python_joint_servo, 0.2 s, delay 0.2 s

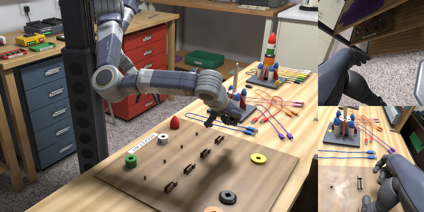R joints 71 56 -64 64 88 -84 -46, 479 -381 899, -19 26 -94, 80 60 0, 36, tips 15 12 112, 15 82 113, 6 44 74, -10 40 66, -21 39 60. L joints 66 -41 18 94 58 -62 -113, 124 254 650, 0 0 -100, -100 0 0, 96, tips 15 12 123, 21 -106 124, 4 -106 125, -13 -107 122, -28 -104 102. Torso joints 608. Base. Camera 417 -1309 1428, -13 88 -45, 99 14 -1
right.servo_j([1.231, 0.975, -1.120, 1.126, 1.539, -1.474, -0.808])
right.gripper.move(0.036)
right.move_thumb(0.015, 0.012, 0.112)
right.move_index(0.015, 0.082, 0.113)
right.move_middle(0.006, 0.044, 0.074)
right.move_ring(-0.010, 0.040, 0.066)
right.move_little(-0.021, 0.039, 0.060)
left.servo_j([1.154, -0.719, 0.321, 1.632, 1.008, -1.080, -1.964])
left.gripper.move(0.096)
left.move_thumb(0.015, 0.012, 0.123)
left.move_index(0.021, -0.106, 0.124)
left.move_middle(0.004, -0.106, 0.125)
left.move_ring(-0.013, -0.107, 0.122)
left.move_little(-0.028, -0.104, 0.102)
torso.move(0.608)
base.move(0.000, 0.000, 0.000)

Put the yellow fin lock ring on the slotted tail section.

right.servo_j([1.205, 0.950, -1.081, 1.073, 1.460, -1.312, -0.606])
right.move_ring(-0.010, 0.041, 0.066)
